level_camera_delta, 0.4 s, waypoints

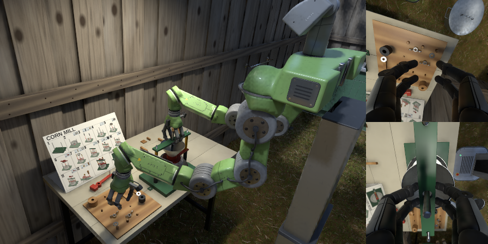R -3 703 1147, 1 100 1, 76 0 -65, 27, tips 18 -21 146, 18 22 146, -18 22 146, -18 -21 145. L -205 801 796, -12 99 6, -45 0 -90, 36, tips 18 26 146, 18 -26 146, -18 -26 147, -18 26 146. Base. Camera 932, 3 46 89, 100 -7 0

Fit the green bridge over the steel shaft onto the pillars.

R500500499500500500502t500499500i500501500m500501500r500498500 L524523555503499505514t500507500i500493500m500493500r500507500 B500500500
